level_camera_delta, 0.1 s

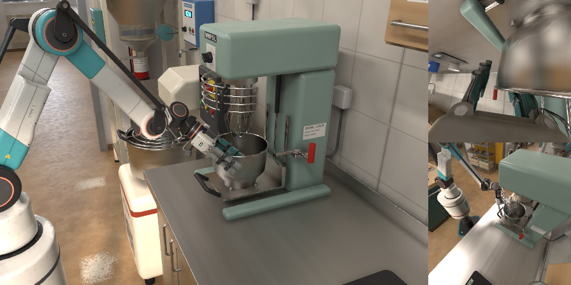R 61 600 1136, 77 61 -17, 28 -8 96, 44. Camera 769, -1 42 91, 100 1 0

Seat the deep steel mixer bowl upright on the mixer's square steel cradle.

R500500499500500500509
